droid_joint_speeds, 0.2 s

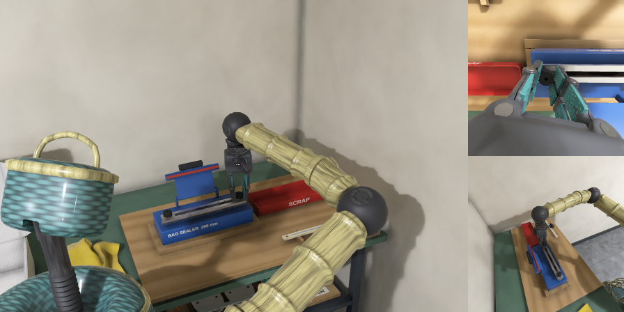R joints 110 34 84 92 107 95 -145, 777 -90 954, 0 0 -100, -40 92 0, 25. Torso joints 436. Camera -472 -502 1777, 84 28 -47, 30 -95 -3

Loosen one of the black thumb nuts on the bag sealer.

[0.00, 0.00, 0.00, 0.00, 0.00, 0.00, -0.02, 0.68, 0.000]
